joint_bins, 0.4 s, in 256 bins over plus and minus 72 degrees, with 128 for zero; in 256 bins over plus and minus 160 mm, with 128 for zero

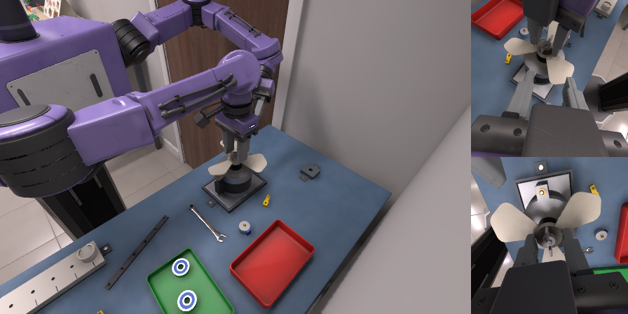R joints 99 -6 85 70 68 105 154, 463 131 135, 0 0 -100, 93 -37 0, 38. L joints 141 77 31 112 -11 -70 -61, 448 230 168, 3 -80 -60, -100 -3 0, 43. Torso joints 716. Base. Camera 646 -289 544, -29 67 -68, 91 41 1

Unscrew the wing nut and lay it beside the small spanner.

128 128 128 128 128 128 126 0 128 128 128 128 128 128 128 116 128 128 128 128
